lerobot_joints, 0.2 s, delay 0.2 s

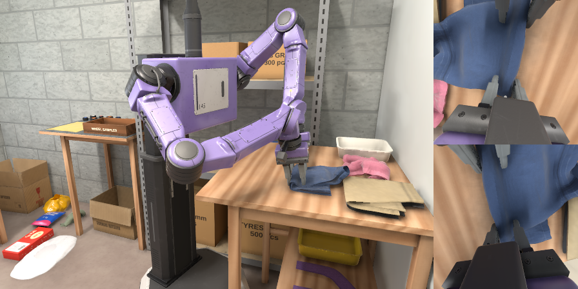R joints 50 22 114 105 -92 -110 -1, 443 19 19, 12 22 -97, 94 28 18, 33. L joints 138 11 20 130 -89 -18 28, 403 139 19, 21 -12 -97, -95 -28 -17, 33. Torso joints 708. Base. Camera 763 -835 393, -57 77 -28, 80 59 -1
{"right_j1.pos": 50.1, "right_j2.pos": 21.7, "right_j3.pos": 113.7, "right_j4.pos": 105.2, "right_j5.pos": -91.6, "right_j6.pos": -109.8, "right_j7.pos": -1.0, "right_grip.pos": 35, "left_j1.pos": 138.3, "left_j2.pos": 11.3, "left_j3.pos": 19.7, "left_j4.pos": 129.6, "left_j5.pos": -89.2, "left_j6.pos": -17.9, "left_j7.pos": 27.6, "left_grip.pos": 35, "t1.pos": 708.1, "forward.pos": 0.0, "left.pos": 0.0, "turn_left.pos": 0.0}

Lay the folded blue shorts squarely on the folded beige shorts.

{"right_j1.pos": 49.0, "right_j2.pos": 22.0, "right_j3.pos": 114.0, "right_j4.pos": 105.8, "right_j5.pos": -96.7, "right_j6.pos": -106.5, "right_j7.pos": -3.3, "right_grip.pos": 25, "left_j1.pos": 137.2, "left_j2.pos": 11.7, "left_j3.pos": 20.0, "left_j4.pos": 129.7, "left_j5.pos": -104.7, "left_j6.pos": -21.1, "left_j7.pos": 43.2, "left_grip.pos": 24, "t1.pos": 706.9, "forward.pos": 0.1, "left.pos": 0.0, "turn_left.pos": 0.0}
